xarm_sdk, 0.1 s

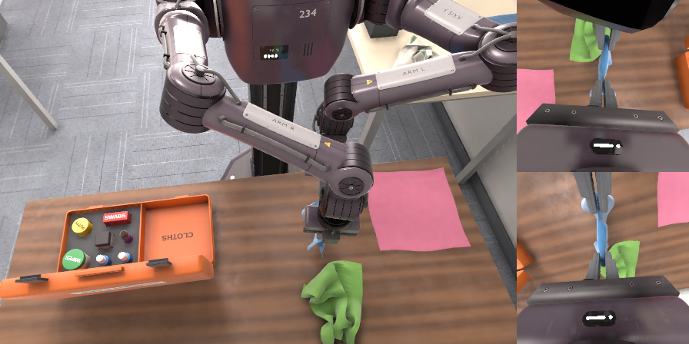R 501 39 154, -6 1 -100, 21 98 -1, 9. L 414 58 157, 56 -12 -82, -21 -98 0, 4. Base. Camera 770 -135 939, -50 5 -86, 12 99 -2
right.set_servo_cartesian([500.5, 38.5, 154.2, -179.6, -3.2, 168.1])
right.set_gripper_position(71)
left.set_servo_cartesian([414.2, 57.6, 156.7, 179.9, -34.6, -11.9])
left.set_gripper_position(28)
base.move(0.0, 0.0, 0.0)

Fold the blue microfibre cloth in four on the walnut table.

right.set_servo_cartesian([500.7, 38.5, 154.0, -179.6, -3.2, 168.1])
right.set_gripper_position(37)
left.set_servo_cartesian([414.4, 57.5, 156.5, 179.9, -34.6, -11.9])
left.set_gripper_position(40)
